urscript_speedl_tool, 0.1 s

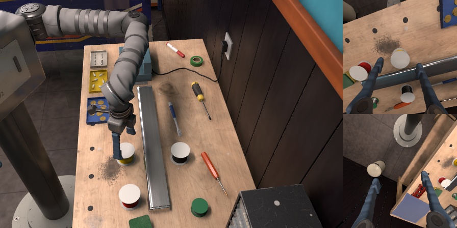R -476 697 400, 0 100 0, 68 0 73, 124. L -136 883 656, 0 100 1, 31 -1 95, 98. Camera 1857, 2 74 67, 100 -3 0

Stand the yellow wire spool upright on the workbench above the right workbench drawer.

speedl(in_tool([0.000, 0.000, 0.000, 0.00, 0.00, 0.00]), a=5) # right
rq_move(0) # right
speedl(in_tool([0.000, 0.000, 0.000, 0.00, 0.00, 0.00]), a=5) # left
rq_move(53) # left
